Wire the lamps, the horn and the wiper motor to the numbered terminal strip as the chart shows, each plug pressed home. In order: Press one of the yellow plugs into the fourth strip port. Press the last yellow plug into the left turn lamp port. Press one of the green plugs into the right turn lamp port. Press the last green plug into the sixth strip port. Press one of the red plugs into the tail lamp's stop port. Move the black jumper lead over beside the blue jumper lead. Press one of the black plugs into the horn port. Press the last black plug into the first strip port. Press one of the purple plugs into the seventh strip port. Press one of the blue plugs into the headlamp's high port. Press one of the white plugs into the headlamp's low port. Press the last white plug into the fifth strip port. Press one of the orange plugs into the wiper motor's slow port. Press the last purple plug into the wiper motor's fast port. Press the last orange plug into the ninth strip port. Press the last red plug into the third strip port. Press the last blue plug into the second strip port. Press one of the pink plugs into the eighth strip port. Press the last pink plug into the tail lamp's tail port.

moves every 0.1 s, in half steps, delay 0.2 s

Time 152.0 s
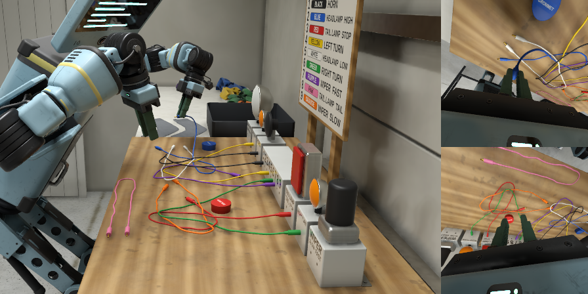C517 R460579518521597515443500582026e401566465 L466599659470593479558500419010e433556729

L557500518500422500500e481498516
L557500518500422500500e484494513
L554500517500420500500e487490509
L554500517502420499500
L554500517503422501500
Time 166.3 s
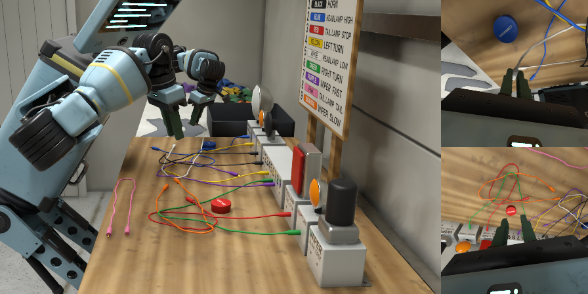C517 R475579520521597515442500582026e416566466 L477605663468594514457499410010e454555721

L526496516500430500500e484506522
L525500514500438500500e483500520
L522500511500448500500
L514500506500462500500
L509500504500474500500
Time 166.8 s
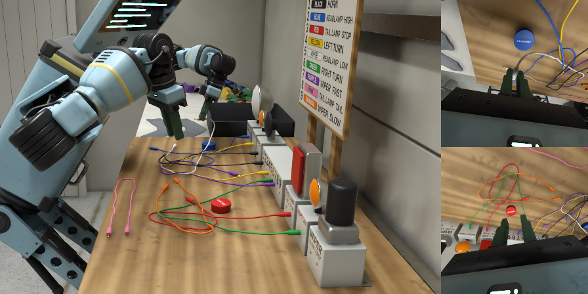C517 R475579520521597515442500582026e416566466 L483603667466594493518500402010e450554727

L504500503500488500500
hold
L500502500500500500500
hold
L500500500
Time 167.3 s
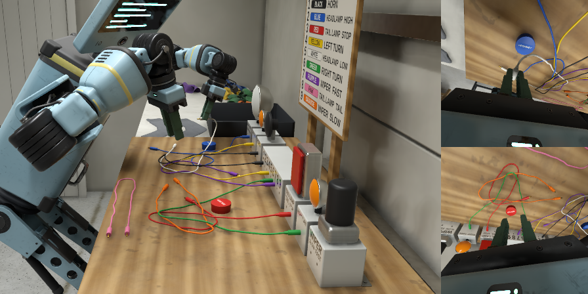C517 R475579520521597515442500582026e416566466 L485603668467594488534500406010e448554729

hold
hold
hold
hold
hold
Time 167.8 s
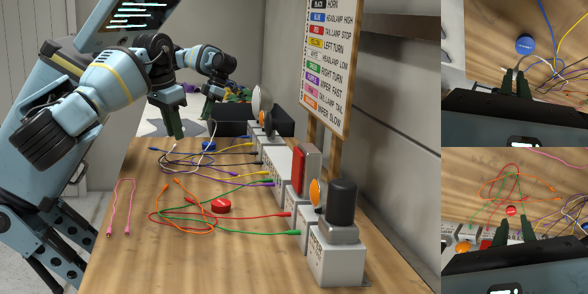C517 R475579520521597515442500582026e416566466 L485603668467594488534500406010e448554729

L504498503500492500500
L506496504500482500500
L513496507500466500500
L517500511500454500500e485496514
L522500513500442500500e479496520
L525498514500434500500e479498520
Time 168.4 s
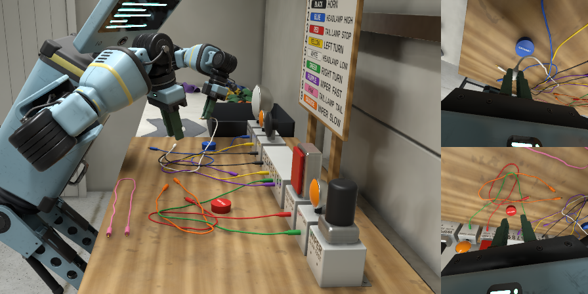C517 R475579520521597515442500582026e416566466 L488603669471594481555500416010e446554731

L527500513500432500500e475498522
L525500514500432500500e473500523
L522500513500438500500e476498519
L520500512500448500500e482498514
L516500510500462500500e487496509
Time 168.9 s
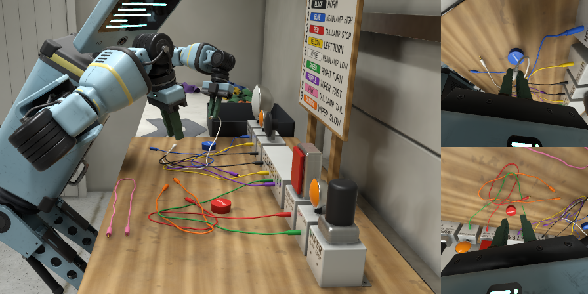C517 R475579520521597515442500582026e416566466 L494603672486594468591500459010e440554736

L510500506500476500500
hold
hold
L500500500500500500500
hold
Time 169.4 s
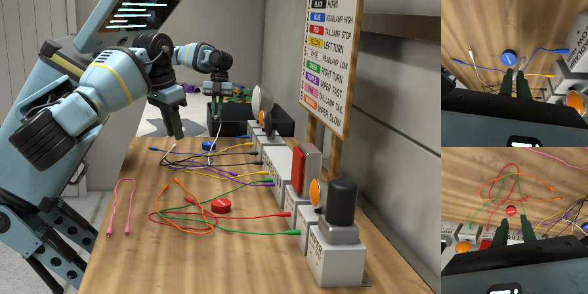C517 R475579520521597515442500582026e416566466 L497603674494594466599500483010e437553739

L500500500500498500500
L504500503500492500500
L509500504500482500500
L514500506501468502500
L516498510501456502500
L522498513500442500500
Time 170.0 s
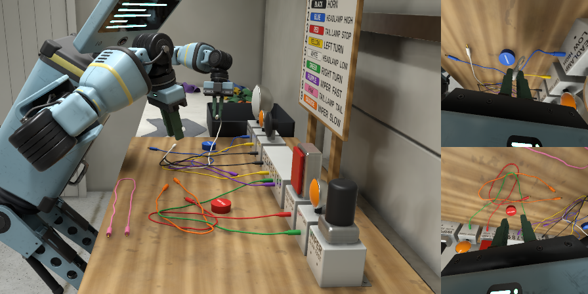C517 R475579520521597515442500582026e416566466 L498603675498594466600500497010e436553739

L525500514500434500500e482488509
L526500516500432500500e485484506
L526500516500432500500e489482501
L523500515500438500500
L520498512500448500500
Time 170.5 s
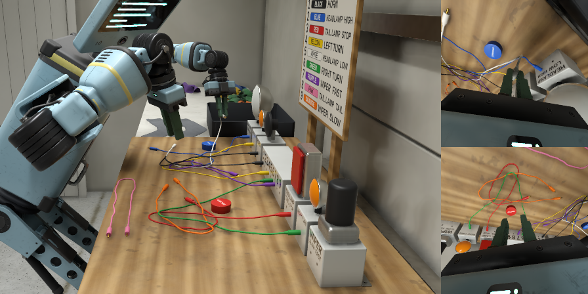C517 R475579520521597515442500582026e416566466 L504603678516594470588500548010e433551741

L514500509500462500500
L509500504500476500500
L504500503500488500500
hold
hold
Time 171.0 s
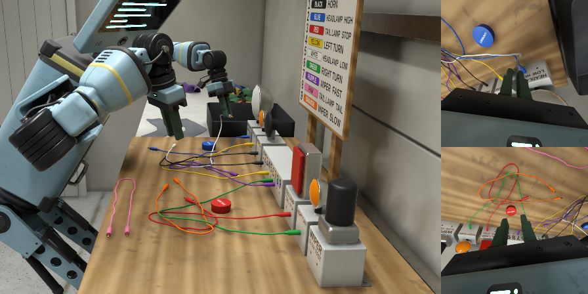C517 R475579520521597515442500582026e416566466 L508602681526594478564500577010e432549740

hold
hold
hold
L503500501500498500500
L504500503500492500500
